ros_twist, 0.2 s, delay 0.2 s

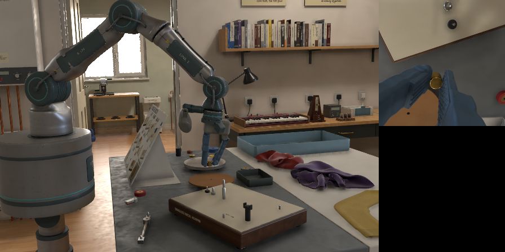R 563 -276 126, -14 1 -99, -98 13 14, 15. Base. Camera 304 -1512 460, 16 97 -16, 99 -17 -3

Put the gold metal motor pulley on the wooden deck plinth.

twist: {linear: {x: -0.060, y: -0.100, z: -0.072}, angular: {x: 0.00, y: 0.02, z: 0.59}}
gripper: {position: 0.009}
cmd_vel: {linear: {x: 0.000, y: 0.000}, angular: {z: 0.00}}
